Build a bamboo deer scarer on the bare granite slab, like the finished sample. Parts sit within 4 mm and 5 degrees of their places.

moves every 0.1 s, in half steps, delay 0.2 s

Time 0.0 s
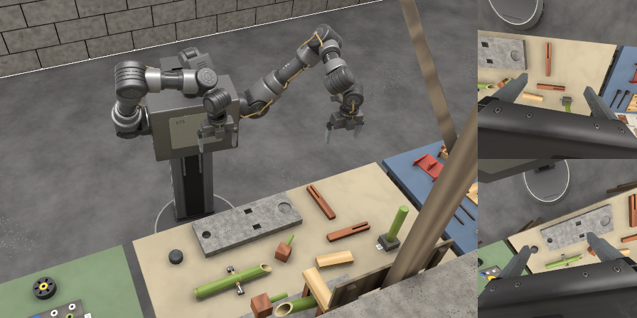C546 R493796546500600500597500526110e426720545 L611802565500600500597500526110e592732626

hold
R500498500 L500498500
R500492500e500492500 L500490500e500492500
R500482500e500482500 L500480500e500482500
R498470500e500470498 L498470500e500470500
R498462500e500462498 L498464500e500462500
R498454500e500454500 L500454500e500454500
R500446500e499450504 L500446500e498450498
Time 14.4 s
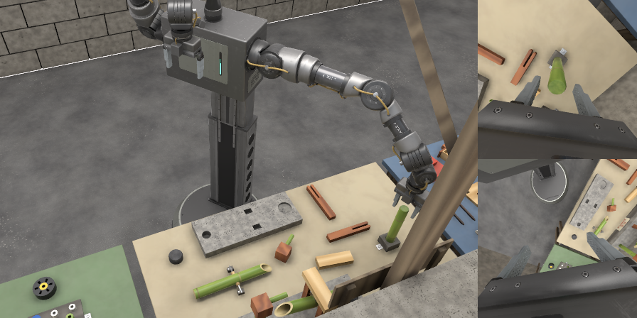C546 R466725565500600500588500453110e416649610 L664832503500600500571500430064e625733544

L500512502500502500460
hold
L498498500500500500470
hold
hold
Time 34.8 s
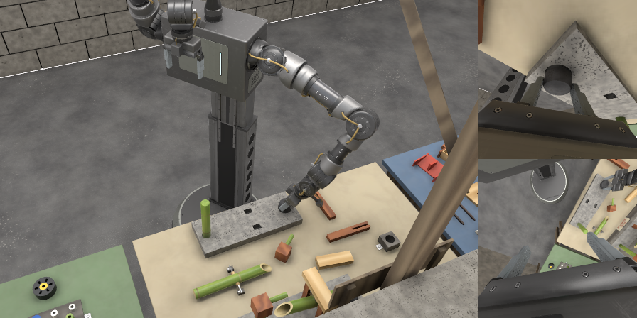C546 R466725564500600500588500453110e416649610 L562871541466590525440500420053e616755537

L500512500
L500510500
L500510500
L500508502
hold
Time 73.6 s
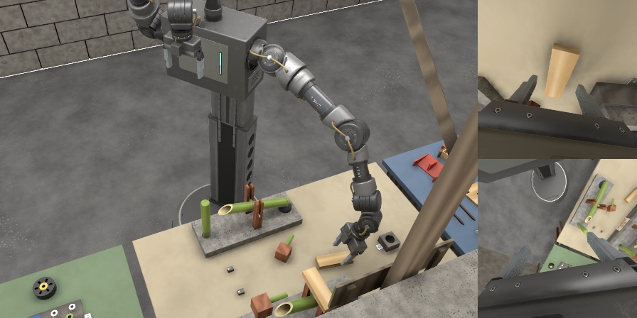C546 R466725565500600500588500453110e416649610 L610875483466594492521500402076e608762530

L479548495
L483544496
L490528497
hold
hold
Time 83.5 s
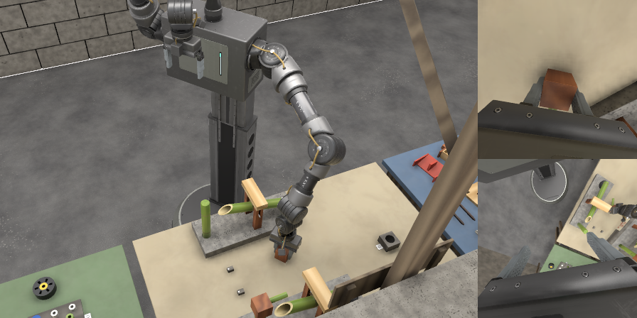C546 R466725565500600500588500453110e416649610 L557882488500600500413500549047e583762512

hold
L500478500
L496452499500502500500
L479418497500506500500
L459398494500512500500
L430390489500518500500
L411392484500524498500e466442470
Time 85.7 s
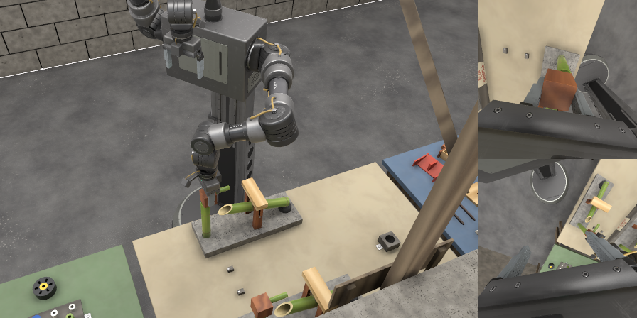C546 R466725565500600500588500453110e416649610 L484818505500600499460501592047e540723498

hold
hold
hold
hold
hold
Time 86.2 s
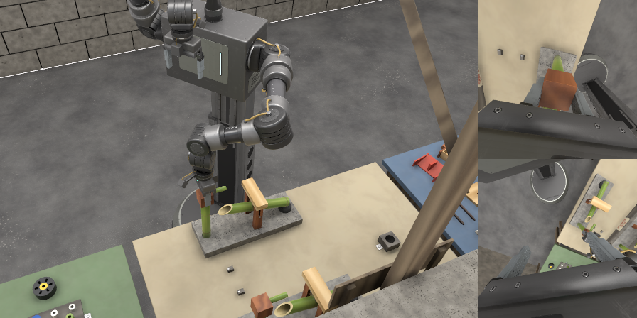C546 R466725564500600500588500453110e416649610 L483821506500600500460500592047e536725498

hold
L500504498
L500508498500500502500
L498512500
L500514500
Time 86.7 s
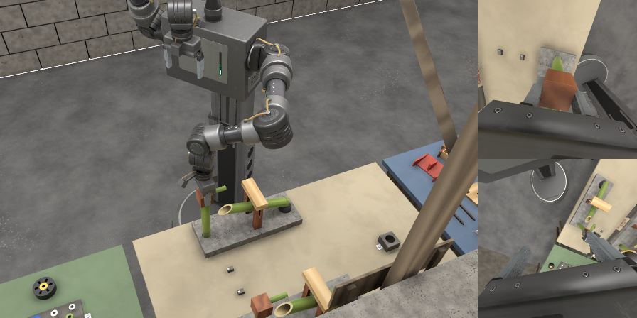C546 R466725564500600500588500453110e416649610 L482821506500600500460500592047e536725498

L498514502
L500512500
L498512500
L500512500
L500512502
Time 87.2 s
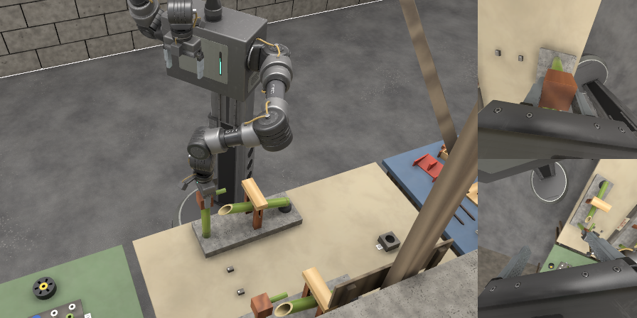C546 R466725565500600500588500453110e416649610 L482825506500600500460500592047e536728498

L500512500
L500512500
L500512500
L500512500
L500512500
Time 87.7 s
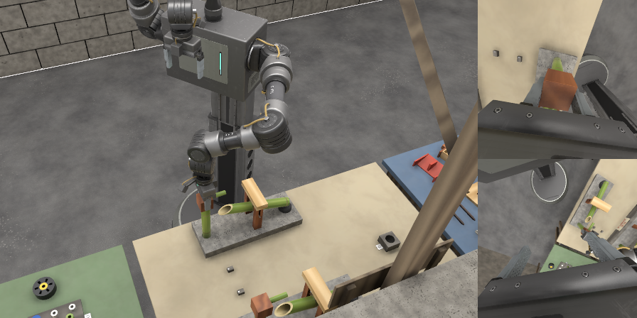C546 R466725565500600500588500453110e416649610 L482828506500600500460500592047e536730498

L500508500
hold
hold
hold
L500500498
hold
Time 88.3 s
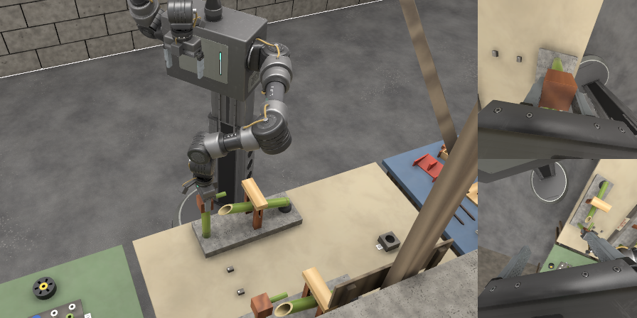C546 R466725565500600500588500453110e416649610 L482829506500600500460500592047e535731498

L500500500
hold
L500500502500500500521
hold
hold
hold
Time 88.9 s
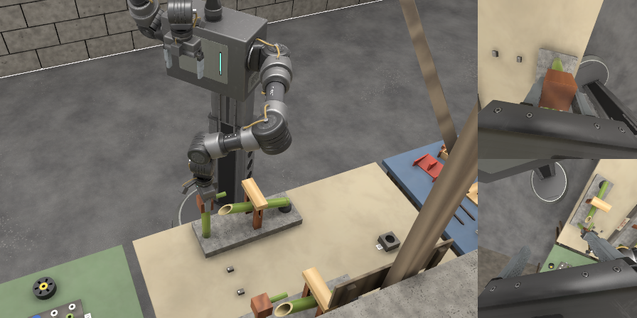C546 R466725565500600500588500453110e416649610 L482829506500600500460500592051e535731498

hold
L500488500
L500472502
L500444500
L500420500
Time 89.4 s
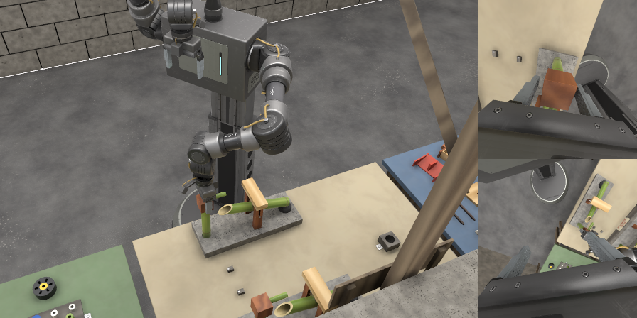C546 R466725564500600500588500453110e416649610 L482828506500600500460500592068e536731498

L500404500e511426507
L500400502e508408511
L500414502e504416514
L500432502e506442511
L500462500
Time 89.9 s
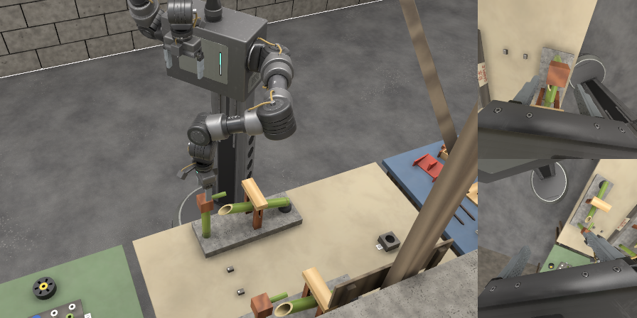C546 R466725564500600500588500453110e416649610 L482808506499600500460500592068e538717499

L500482498
hold
hold
hold
hold
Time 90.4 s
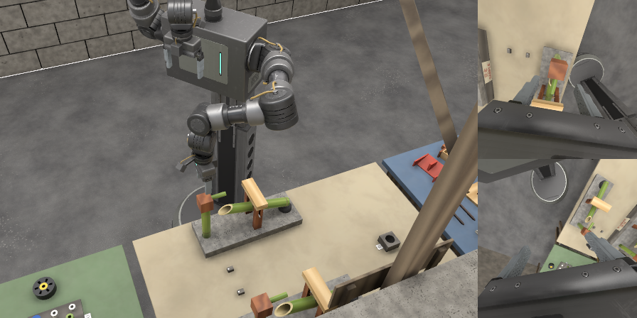C546 R466725564500600500588500453110e416649610 L482801506499600500460500592068e539709501

hold
hold
hold
hold
hold
hold
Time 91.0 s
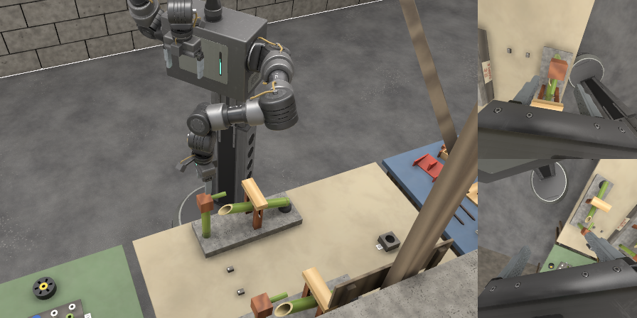C546 R466725565500600500588500453110e416649610 L482801506500600500460500592068e539709501

hold
hold
hold
hold
hold
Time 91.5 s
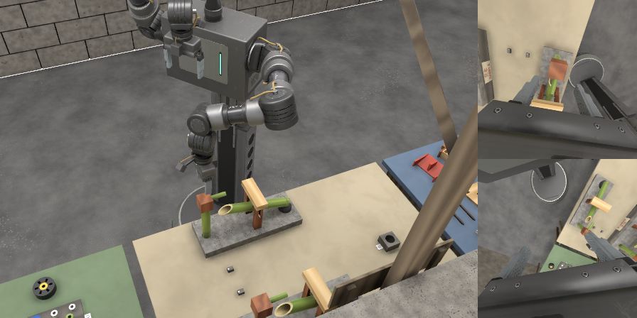C546 R466725565500600500588500453110e416649610 L482801506500600500460500592068e539709501

done
